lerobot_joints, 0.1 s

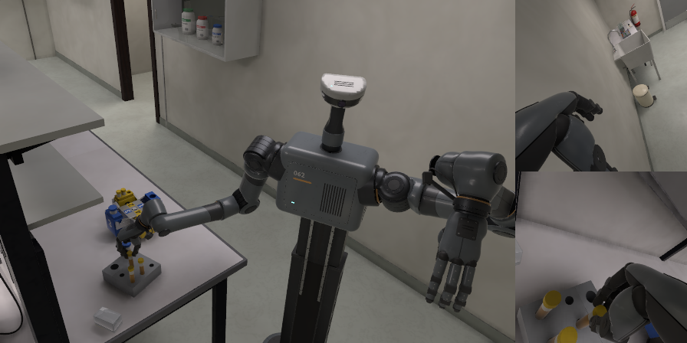R joints -20 14 33 105 1 -65 38, 291 -635 126, 0 0 -100, 39 -92 0, 12, tips 17 32 123, 25 60 124, 6 60 124, -13 40 60. L joints 54 93 -8 114 93 -96 39, 504 336 657, 0 0 -100, -100 0 0, 96, tips 17 13 122, 29 -106 123, 6 -107 125, -18 -107 121. Torso joints 915. Base. Camera 1189 210 1238, -79 -31 -53, -40 91 6
{"right_j1.pos": -20.3, "right_j2.pos": 13.7, "right_j3.pos": 33.2, "right_j4.pos": 105.2, "right_j5.pos": 0.8, "right_j6.pos": -65.3, "right_j7.pos": 38.0, "right_grip.pos": 13, "right_thumb_x.pos": 17.1, "right_thumb_y.pos": 31.5, "right_thumb_z.pos": 122.7, "right_index_x.pos": 24.7, "right_index_y.pos": 60.1, "right_index_z.pos": 124.2, "right_middle_x.pos": 5.6, "right_middle_y.pos": 60.3, "right_middle_z.pos": 124.5, "right_ring_x.pos": -13.2, "right_ring_y.pos": 40.0, "right_ring_z.pos": 60.3, "left_j1.pos": 53.7, "left_j2.pos": 92.9, "left_j3.pos": -8.5, "left_j4.pos": 114.2, "left_j5.pos": 92.6, "left_j6.pos": -96.0, "left_j7.pos": 38.7, "left_grip.pos": 100, "left_thumb_x.pos": 16.9, "left_thumb_y.pos": 12.7, "left_thumb_z.pos": 121.9, "left_index_x.pos": 29.1, "left_index_y.pos": -106.0, "left_index_z.pos": 123.5, "left_middle_x.pos": 5.6, "left_middle_y.pos": -106.9, "left_middle_z.pos": 124.6, "left_ring_x.pos": -18.0, "left_ring_y.pos": -107.0, "left_ring_z.pos": 121.0, "t1.pos": 915.0, "forward.pos": 0.0, "left.pos": 0.0, "turn_left.pos": 0.0}

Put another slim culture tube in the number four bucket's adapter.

{"right_j1.pos": -20.3, "right_j2.pos": 14.9, "right_j3.pos": 34.5, "right_j4.pos": 109.8, "right_j5.pos": 2.2, "right_j6.pos": -70.9, "right_j7.pos": 37.6, "right_grip.pos": 0, "right_thumb_x.pos": 18.3, "right_thumb_y.pos": 48.7, "right_thumb_z.pos": 117.6, "right_index_x.pos": 23.7, "right_index_y.pos": 51.4, "right_index_z.pos": 121.6, "right_middle_x.pos": 5.6, "right_middle_y.pos": 50.7, "right_middle_z.pos": 119.9, "right_ring_x.pos": -13.2, "right_ring_y.pos": 40.0, "right_ring_z.pos": 58.2, "left_j1.pos": 53.6, "left_j2.pos": 93.0, "left_j3.pos": -8.4, "left_j4.pos": 114.2, "left_j5.pos": 92.7, "left_j6.pos": -95.9, "left_j7.pos": 38.6, "left_grip.pos": 100, "left_thumb_x.pos": 16.9, "left_thumb_y.pos": 12.7, "left_thumb_z.pos": 121.9, "left_index_x.pos": 29.1, "left_index_y.pos": -106.0, "left_index_z.pos": 123.5, "left_middle_x.pos": 5.6, "left_middle_y.pos": -106.9, "left_middle_z.pos": 124.6, "left_ring_x.pos": -18.0, "left_ring_y.pos": -107.0, "left_ring_z.pos": 121.0, "t1.pos": 915.1, "forward.pos": 0.0, "left.pos": 0.0, "turn_left.pos": 0.0}
